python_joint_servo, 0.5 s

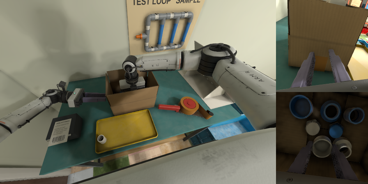R joints 86 19 -101 82 -89 79 62, 481 -73 847, -6 0 -100, 1 -100 0, 47. L joints 56 38 -76 55 -27 73 -89, 520 101 887, -7 -97 -24, -95 -1 32, 35. Torso joints 374. Base. Head -14 50. Camera 145 -19 1339, 62 -16 -77, -24 -97 0
right.servo_j([1.500, 0.339, -1.767, 1.437, -1.555, 1.371, 1.087])
right.gripper.move(0.047)
left.servo_j([0.985, 0.658, -1.323, 0.959, -0.464, 1.281, -1.546])
left.gripper.move(0.035)
torso.move(0.374)
base.move(0.000, 0.000, 0.000)
head.move(-0.245, 0.874)

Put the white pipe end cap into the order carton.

right.servo_j([1.481, 0.335, -1.776, 1.424, -1.571, 1.352, 1.082])
right.gripper.move(0.037)
left.servo_j([0.986, 0.654, -1.323, 0.953, -0.465, 1.283, -1.545])
